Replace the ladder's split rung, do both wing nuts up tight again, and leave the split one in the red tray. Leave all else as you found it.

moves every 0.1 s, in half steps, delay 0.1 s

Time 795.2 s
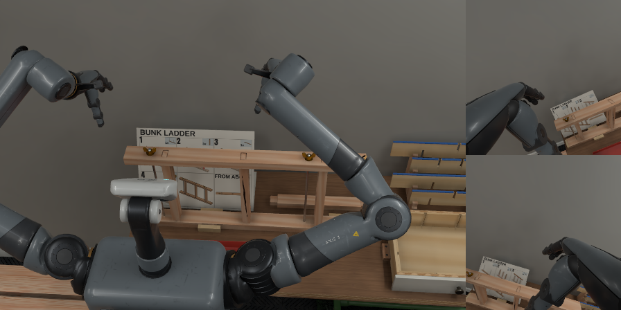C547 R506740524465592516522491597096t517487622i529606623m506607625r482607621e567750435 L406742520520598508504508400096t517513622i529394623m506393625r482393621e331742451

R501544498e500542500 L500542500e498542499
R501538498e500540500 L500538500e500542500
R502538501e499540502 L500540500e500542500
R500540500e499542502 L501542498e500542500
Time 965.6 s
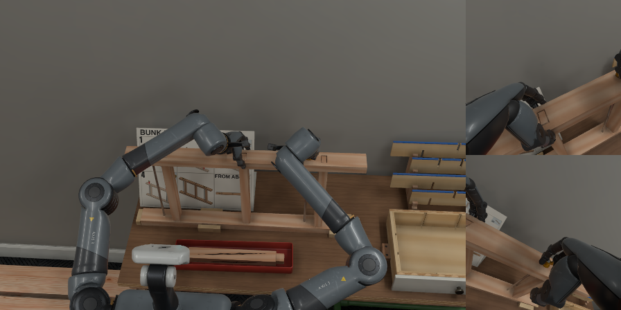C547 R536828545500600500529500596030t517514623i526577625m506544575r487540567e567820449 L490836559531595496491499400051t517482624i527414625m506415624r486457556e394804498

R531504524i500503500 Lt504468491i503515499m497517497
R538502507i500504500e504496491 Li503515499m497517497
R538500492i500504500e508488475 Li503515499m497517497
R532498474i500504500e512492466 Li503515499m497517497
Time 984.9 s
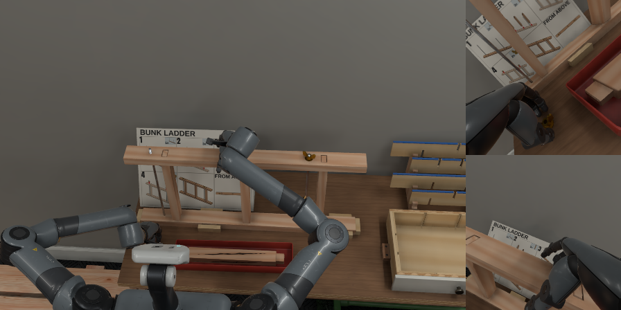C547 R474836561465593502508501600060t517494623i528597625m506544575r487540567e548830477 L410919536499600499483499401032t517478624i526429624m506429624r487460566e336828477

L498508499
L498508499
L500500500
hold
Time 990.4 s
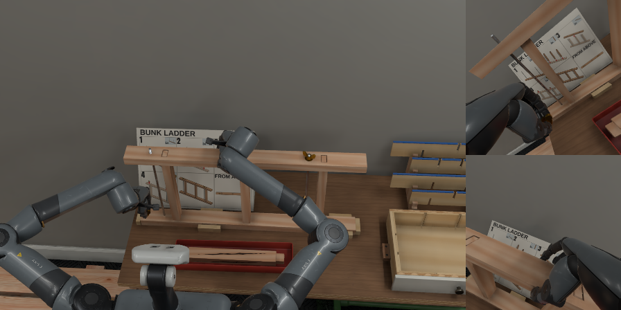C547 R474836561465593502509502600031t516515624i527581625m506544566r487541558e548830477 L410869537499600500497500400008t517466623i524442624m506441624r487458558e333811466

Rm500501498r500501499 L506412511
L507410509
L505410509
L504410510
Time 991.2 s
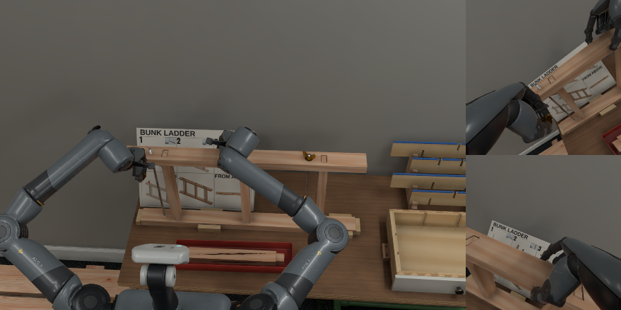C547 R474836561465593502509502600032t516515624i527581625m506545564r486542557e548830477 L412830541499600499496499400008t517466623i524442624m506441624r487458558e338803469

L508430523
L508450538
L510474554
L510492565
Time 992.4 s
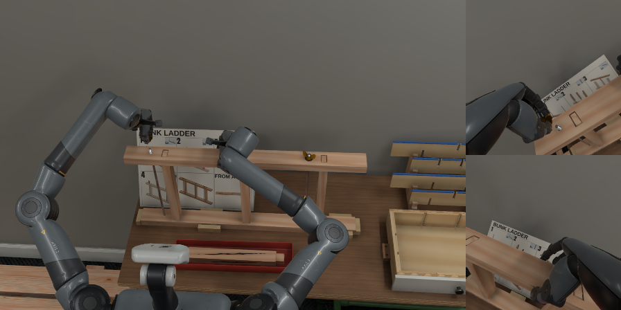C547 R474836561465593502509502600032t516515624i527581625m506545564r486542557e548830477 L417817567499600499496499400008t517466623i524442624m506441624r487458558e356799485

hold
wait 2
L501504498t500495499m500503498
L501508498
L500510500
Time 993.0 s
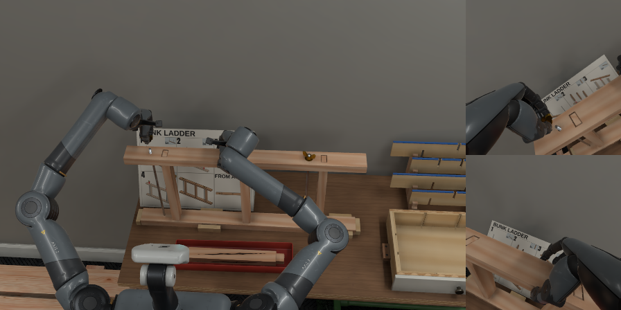C547 R474836561465593502509502600032t516515624i527581625m506545564r486542557e548830477 L417818567499600499496499400008t517466623i524442624m506441624r487458558e356799485

L500510500
L501510498
L501510498t500497499m500502500
L501510498r500500501
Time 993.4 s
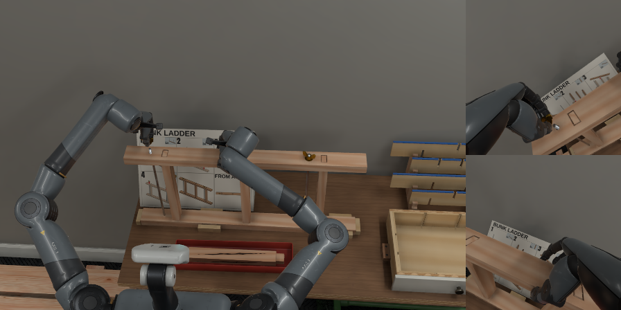C547 R474836561465593502509502600032t516515624i527581625m506545564r486542557e548830477 L417820567499600499496499400008t517466624i524442624m506441623r487458558e355800485

L503508499
L502508501i500502500
L500510500
Rt504532491 L501512498
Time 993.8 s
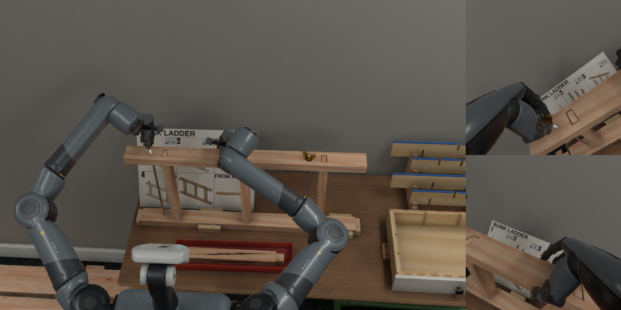C547 R474836561465593502509502600032t516515624i527581625m506545564r486542557e548830477 L417822567499600499496499400008t517467624i524443624m506441624r487458559e355801485

L501510498
L501510498
L501510498
L500508500
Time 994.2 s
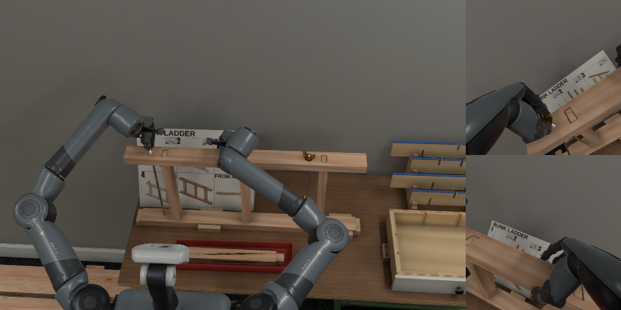C547 R474836561465593502509501600032t517515623i527581625m506545564r486542557e548830477 L417825567499600499497499400008t517467623i524443625m506441624r487458559e354802485

L500508500
L502510501
L503510499
L501514498t501495499r500501501
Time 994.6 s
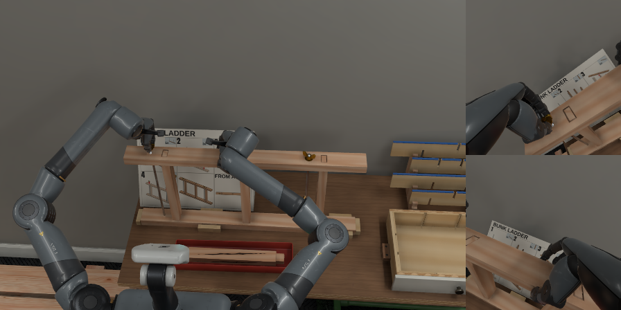C547 R474836561465593502509501600032t517515623i527581625m506545564r486542557e548830477 L417827567499600500496500400008t517467623i524443625m506442624r487458559e353802484

L500514500
L500510500t501496499
L500508500i500502499
L500508500
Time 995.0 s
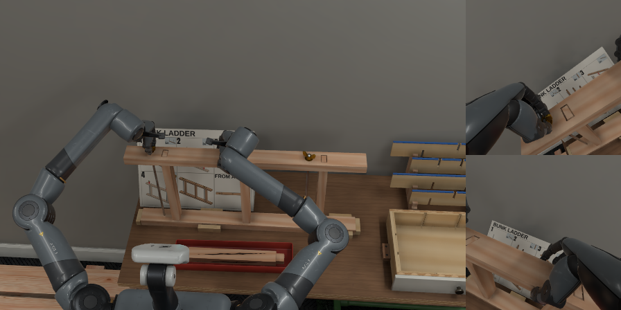C547 R474836561465593502509501600032t517515623i527581625m506545564r486542557e548830477 L417830567499600499496499400008t517467624i524443625m506441624r487459560e353803485

L501506498
Lt500495499
Li500503499
Lt500494499r500499499
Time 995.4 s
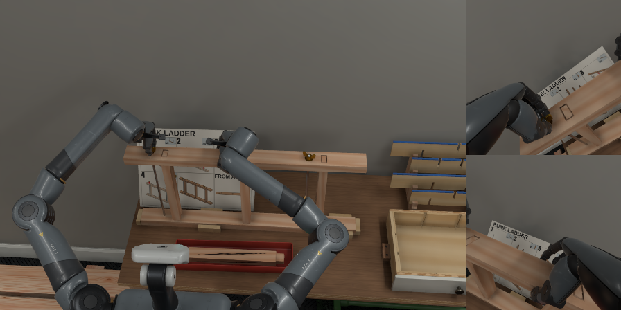C547 R474836561465593502509501600032t517515623i527581625m506545564r486542557e548830477 L417830567499600500496500400008t517467624i524442625m506441624r487458560e353803484

hold
L500500500500500500500r500499498
Lm500503499
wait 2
Lt500496499i500502499m500502499
Lt500499500i500501500m500501500
Lt500501500i500499500m500499500
Lt500502500i500498500m500498500
Lt500502500i500497500m500497500
Rt505532492 Lt500503500i500497500m500497500
Lt500506500i501493500m500492501r500501502
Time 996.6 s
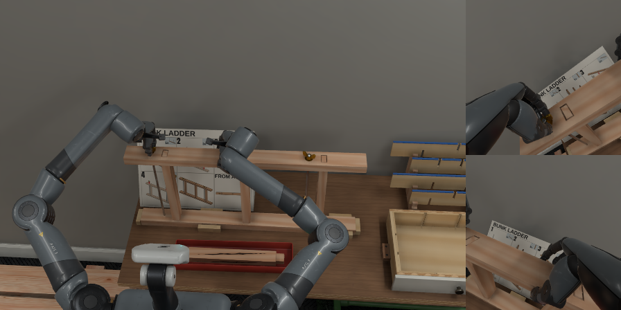C547 R474836561465593502509501600032t517515623i527581625m506545564r486542557e548830477 L417830567499600500497500400012t517469624i525440625m506440623r487458558e353803484

Lt500510500i501488500m500484501r500501505
Lt500514499i502484500m500479500r500502506
Lt500513499i501486500m500486500r500501505
Lm500494500r500501504
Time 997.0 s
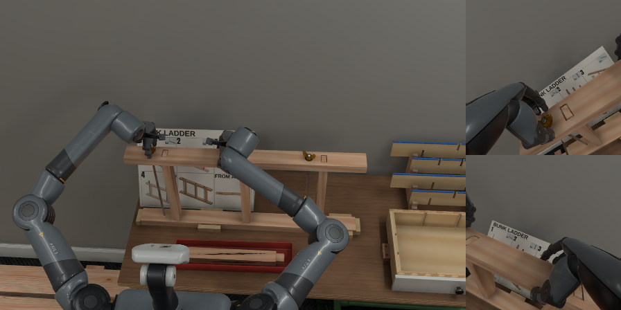C547 R474836561465593502509501600032t517515623i527581625m506545564r486542557e548830477 L417830567499600500497500400041t517481624i526425625m506421624r487459563e353803484

Lt500504500
Lm500501500
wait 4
L501498498
L499492497
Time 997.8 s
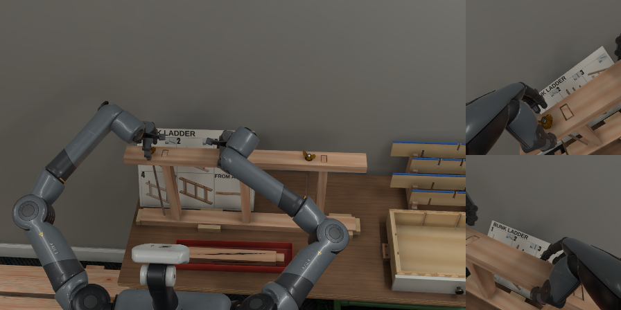C547 R474836561465593502509501600032t517515623i527581625m506545564r486542557e548830477 L417830567499600500497500400051t517487623i527420625m506419624r487460566e353803484

L497478497500496500500
L496468494500490500500
L496464488498484499500
L495466485498482499500
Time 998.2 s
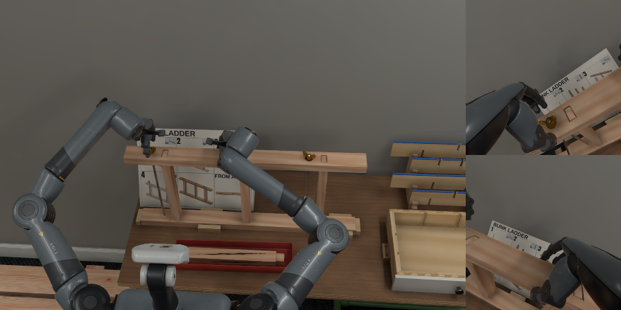C547 R474836561465593502509501600032t517515623i527581625m506545564r486542557e548830477 L417825566499600500502500400051t517487623i527420625m506419624r487460566e353802484

L495474487500484500500
L497484492500488500500
hold
hold
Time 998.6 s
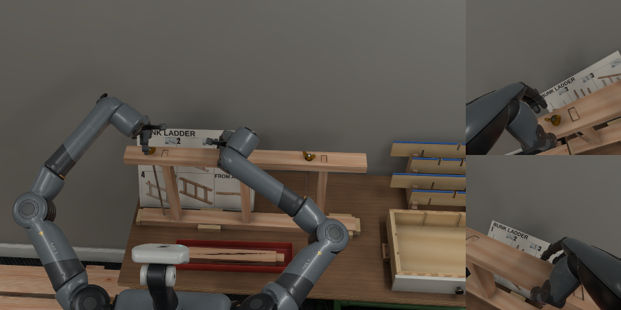C547 R474836561465593502509501600032t517515623i527581625m506545564r486542557e548830477 L416820564500600499512499401051t517487623i527420625m506419624r487460566e355799483

hold
Lt500501501i500498501m500502500
Lt500508501i501491502m500515493
Lt500517500i501485501m500528478
Lt500522498i502480498m500531461
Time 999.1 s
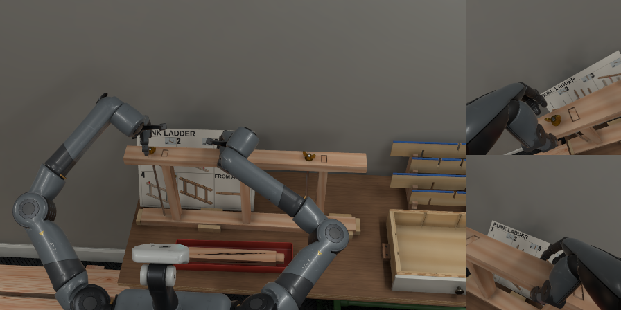C547 R474836561465593502509501600032t517515623i527581625m506545564r486542557e548830477 L416821564500600499512499401053t517492624i527413626m506429620r487460566e355799484

Lt500518497i501484497m500521461
Lm500509478
hold
Li500499500m500500495
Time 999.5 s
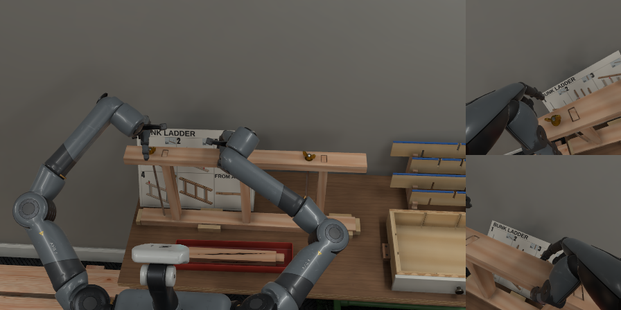C547 R474836561465593502509501600032t517515623i527581625m506545564r486542557e548830477 L416821564500600499512499401069t517512622i529395624m506457579r487460566e355799484

hold
hold
hold
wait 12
L503506499t500490502i499503501
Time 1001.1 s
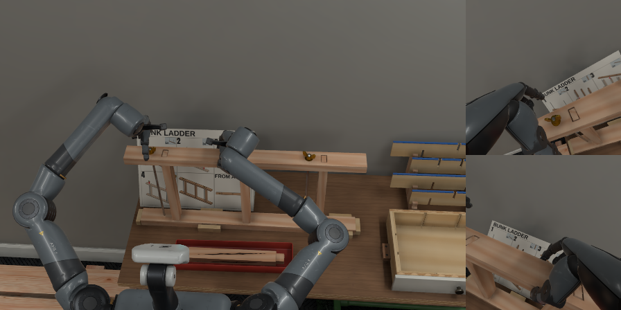C547 R474836561465593502509501600032t517515623i527581625m506545564r486542557e548830477 L416821564500600499512499401071t517513622i529394624m506456575r487460566e355799484

L505514498t500484502i499509501
L505520498t500482501i499511501
L501522498t500486500i499512500
L500524500t500493500i499512500
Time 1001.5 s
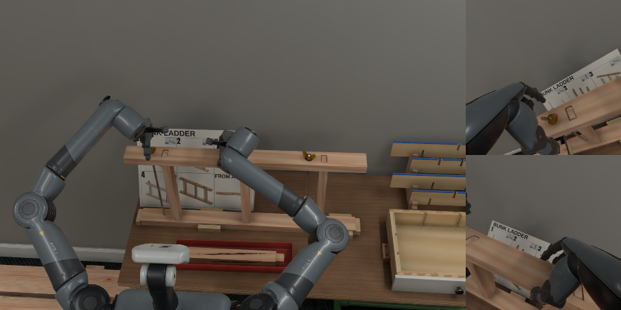C547 R474836561465593502509501600032t517515623i527581625m506545564r486542557e548830477 L417824564500600499512499401048t517496623i528405625m506456575r487460566e354799484

L500524500t500493500i499512500
L500522500t500492500i500503500
L502516496t501483499i499509500m500500498r500499499
L512508488t500499500i500504500m500500501r500500501
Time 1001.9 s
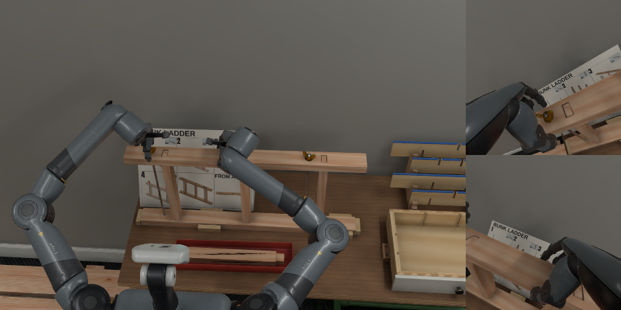C547 R474836561465593502509501600032t517515623i527581625m506545564r486542557e548830477 L416829564500600499512499401033t517486623i527416625m506456575r487460566e353801484

L520502478t500494500i499511499m500500499r500500499
L517500468t500507501i500499500m500500501r500500501
L507500462t500505500i500498500
L489498463
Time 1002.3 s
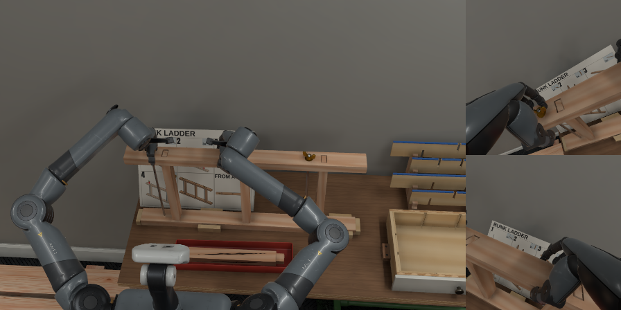C547 R474836561464593502509501600032t517514623i527581625m506545564r486542557e548830477 L420830559500600499512500401028t517483624i527420625m506456574r487460566e353801483

L475498472
Rt503533492 L464500487i500504500
L460500503i500504500
L463500521i500504500
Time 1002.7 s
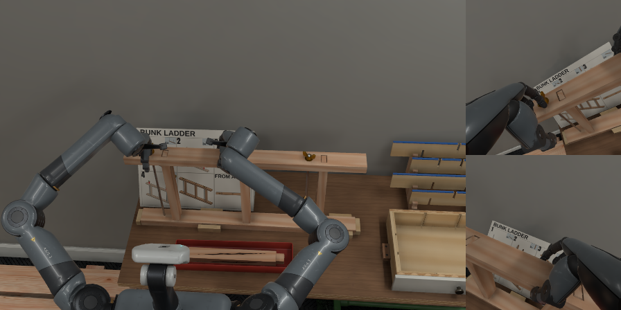C547 R474836561464593502509501600032t517515623i527581625m506545564r486542557e548830477 L415829554500600499511499401032t517487623i527420625m506456575r487460567e347801479

L473502534
L491504542i500499500
L509504541i500497500
L527504529i500495500
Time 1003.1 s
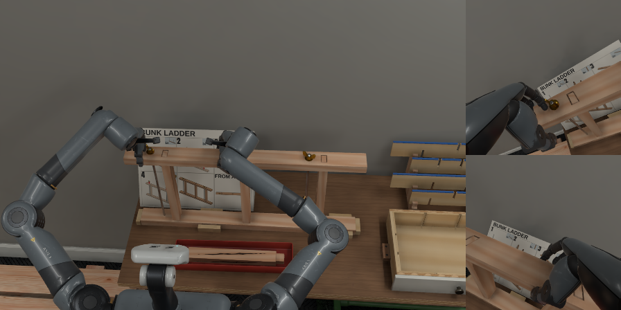C547 R474836561465594502509501600032t516515623i527581625m506545564r486542557e548830477 L411829561500600499512499401030t517487623i526425625m506456575r487460567e347802480

L538502513
L540500497i500496500
L536500480
L523498466
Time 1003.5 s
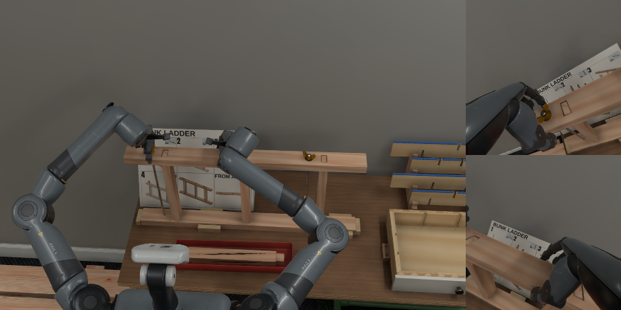C547 R474836561465593502509501600032t516514623i527581625m506545564r486542557e548830477 L418830563500600499513499401033t517487623i527419625m506456575r487460567e353802484

L508498460
L489498463i500503500
L475498470i500505500e474494474
L465498485i499506500
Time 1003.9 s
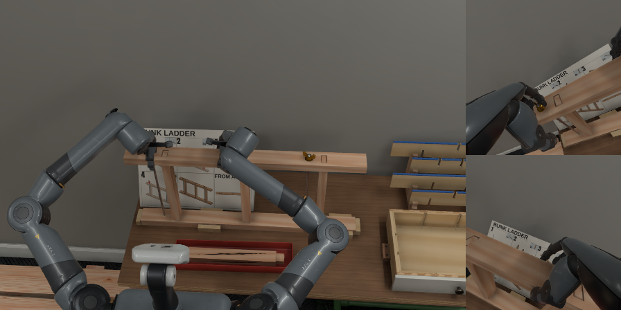C547 R474836561464593502509501600032t517514623i527581625m506545564r486542557e548830477 L419830555500600500512500401034t517487623i527415625m506456575r487460567e351801482

L458500502i499507500
L462502519
L470502531i500503500
L488504538
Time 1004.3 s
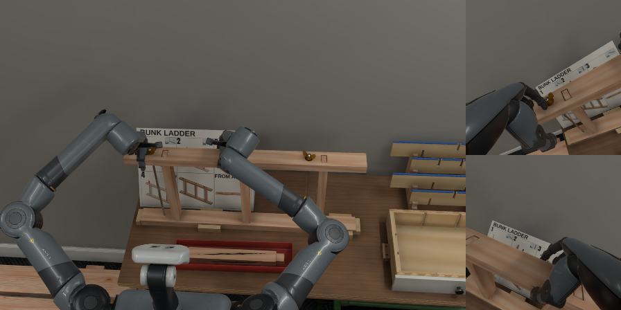C547 R474836561464593502509501600032t517515623i527581625m506545564r486542557e548830477 L412829556500600500511500401030t517487623i526424625m506456575r487460567e346801478

L506504537i500497500
L510504524i500495500
Li501494500
Li501495501
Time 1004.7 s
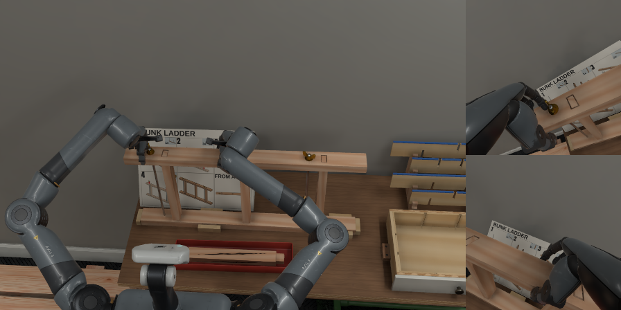C547 R474836561464593502509501600032t516514623i527581625m506545564r486542557e548830477 L412830562500600499512499401030t517487623i526424625m506456575r487460567e349802481

Li500496501
L504500502i500497500
L515500506i500498500
L529500508
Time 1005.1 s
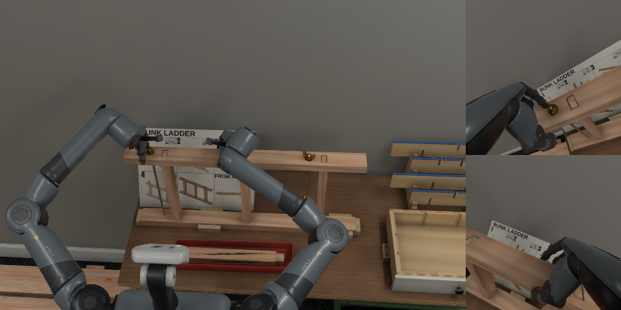C547 R474836561465594502509501600032t516514623i527581625m506545564r486542557e548830477 L412830562500600499512499401032t517487623i527420625m506456575r487460567e349802481

L538500498i500499500
L537500485
L527500472i500501500
L511498463
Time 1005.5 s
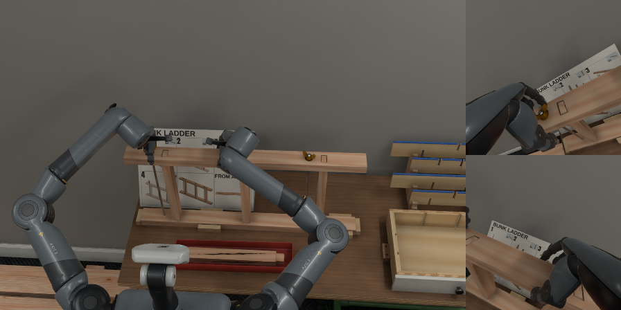C547 R474836561465593502509501600032t516514623i527581625m506545564r486542557e548830477 L419830561500600499513499401034t517487623i527417625m506456575r487460567e353801484

L492498462i500504500
L477500467i500505499
L466500482i499507499
L460498498
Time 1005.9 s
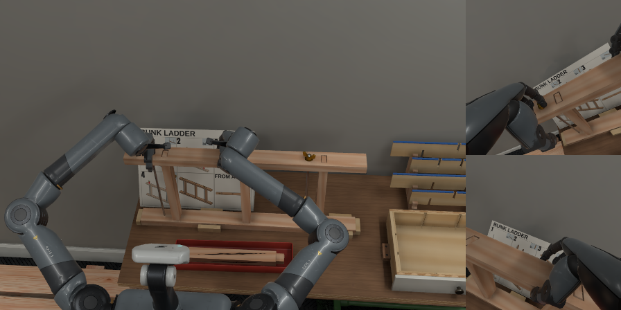C547 R474836561464593502509501600032t517514623i527581625m506545564r486542557e548830477 L417830554500600500512500401033t517487623i527418625m506456575r487460567e349801480

L463498517i500505500
L470500531
L484504539
L502506542i500497500
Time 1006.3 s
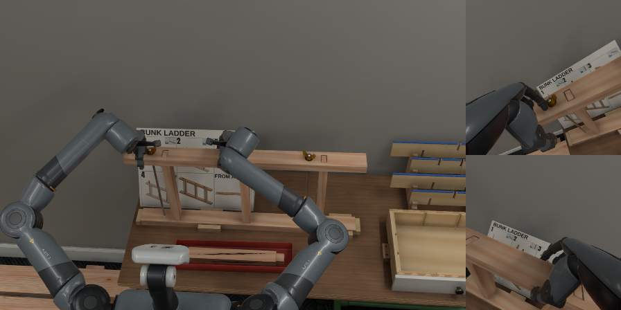C547 R474836561465593502509501600032t517515623i527581625m506545564r486542557e548830477 L411829558500600499512499401029t517487623i526426624m506456575r487460567e346802478

L520506534i500495501
L534506523i501493501
L540502503i501494500
L538500486i500495500
